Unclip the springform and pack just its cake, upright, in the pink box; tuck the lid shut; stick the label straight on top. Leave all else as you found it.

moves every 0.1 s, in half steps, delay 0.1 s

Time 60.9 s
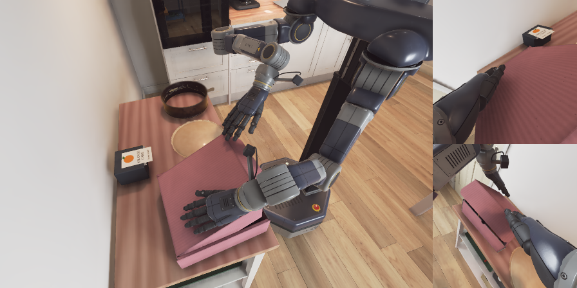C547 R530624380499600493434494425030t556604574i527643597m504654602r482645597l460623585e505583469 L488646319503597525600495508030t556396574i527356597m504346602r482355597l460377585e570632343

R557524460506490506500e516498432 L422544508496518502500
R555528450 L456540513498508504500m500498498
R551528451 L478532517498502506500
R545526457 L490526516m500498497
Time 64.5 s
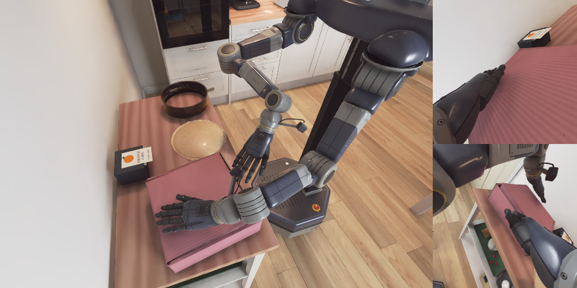C547 R531654367499600500439499421031t556604574i527643597m502655600r480650591l460623586e509596458 L478654316480597512597521491029t556396574i527358599m504347602r482355597l460377585e573636345

R489454524m502499501r501499502 L561474462490530488500e509470454
R483456544r507496507 L563474462490532488500
R476460563r508495508 L565474462490530488500
R468462573r505495508e482480577 L563476464490530488500
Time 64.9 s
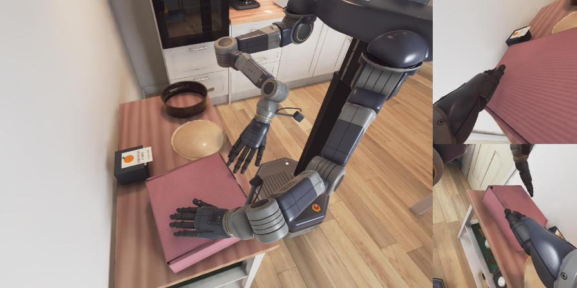C547 R526644376500600500437500422030t556604574i527643597m505653602r480649592l460623586e506591468 L494648306492600506593509465029t556396574i526358599m504347602r482355597l460377585e575629336

R464464575e486478582 L561476462490530488500
R466468569e492480578 L557478464490528488500
R472472559r500499500 L551480469492524488500
R485482536r500499500 L533488481496516492500
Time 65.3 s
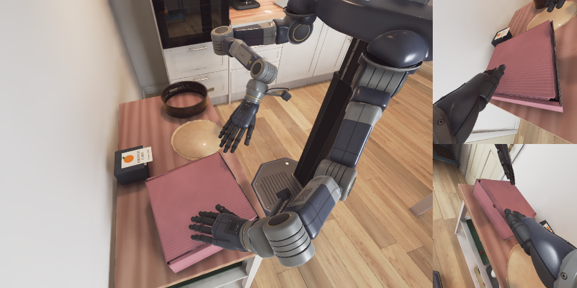C547 R519638390500600500437500422030t556604574i527643597m505653602r482645597l460623586e504587485 L505644298501600500585499447029t556396574i526358599m504347602r482355597l460377585e576622328

R496494514r500500499 L514494496
Rr501500500
hold
Rr500500501
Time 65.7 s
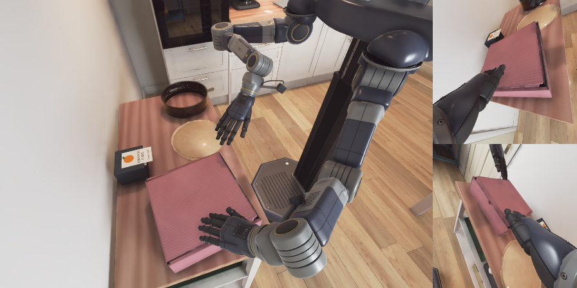C547 R517636392500600500438500422030t556604574i527643597m505653602r482645597l460623586e504587487 L508643296503600499582497443029t556396574i526358599m504347602r482355597l460377585e576622327

hold
hold
L500500504
Rr500500499
